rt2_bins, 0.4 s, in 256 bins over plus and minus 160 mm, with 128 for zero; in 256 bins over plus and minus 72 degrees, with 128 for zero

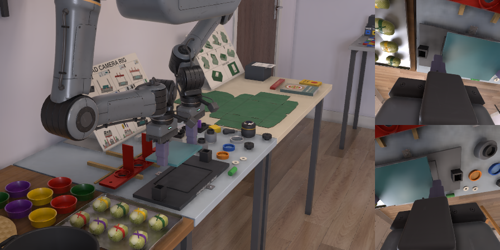R 112 -195 885, 0 -2 -100, 16 -99 2, 0. L 84 -20 884, 0 2 -100, 16 -99 -2, 0. Base. Camera -767 932 1480, 58 -73 -35, -78 -62 0

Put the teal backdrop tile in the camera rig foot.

0 107 119 85 128 128 128 255 107 120 85 128 128 128 254 128 128 128
